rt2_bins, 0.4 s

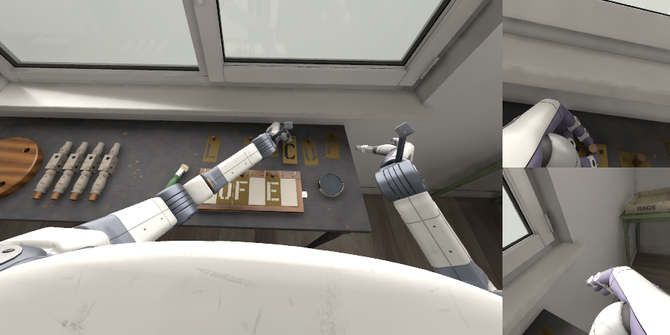R 498 -350 957, 74 20 -64, 26 -97 0, 96, tips 15 -12 123, 21 106 124, 4 106 125, -13 107 122, -28 104 102. L 643 -114 799, 25 -69 -68, -94 -33 0, 3, tips 14 -32 124, 16 -56 125, 6 -44 67, -10 -40 59, -21 -40 54. Base. Head 4 60. Camera 117 5 1439, 50 4 -87, 7 -100 0

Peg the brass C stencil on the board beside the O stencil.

0 128 128 128 128 128 128 0 128 128 128 128 128 128 128 128 128 128 128 128 128 128 128 112 152 168 128 128 128 255 128 128 128 128 128 128 128 128 126 128 127 126 128 127 126 128 128 128 128 128
